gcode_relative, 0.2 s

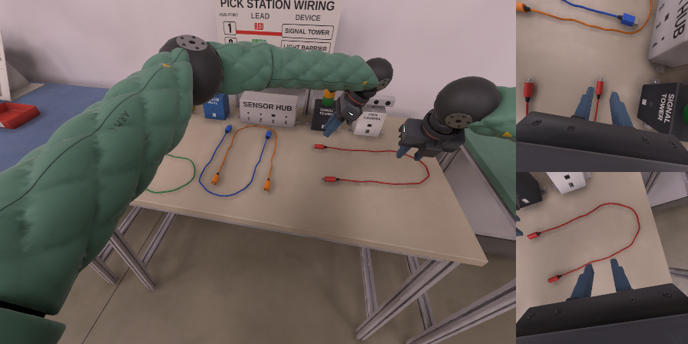R 587 -444 993, 41 -15 -90, -33 -94 0, 32. L 796 -303 939, 12 42 -90, 96 -29 0, 30. Camera 144 -17 1383, 72 -6 -69, -9 -100 -1

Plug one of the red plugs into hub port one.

T1 G91 G1 X-0.1 Y0.1 Z0.1
T2 G91 G1 X-2.2 Y-7.1 Z-12.5 A0.3 B-0.4 C2.4 S33.0
